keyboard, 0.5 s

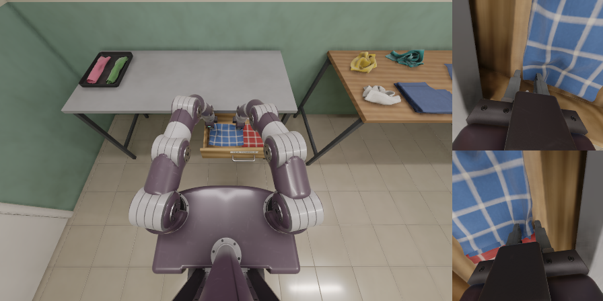R 80 812 616, -6 95 30, 2 -30 95, 30. L -93 811 619, 5 95 30, -1 30 -95, 30. Base. Head 0 62. Camera 1525, 0 88 47, 100 0 0

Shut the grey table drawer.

R> r11 w13 i7 j2 x3 L> r11 w12 i7 l1 x3
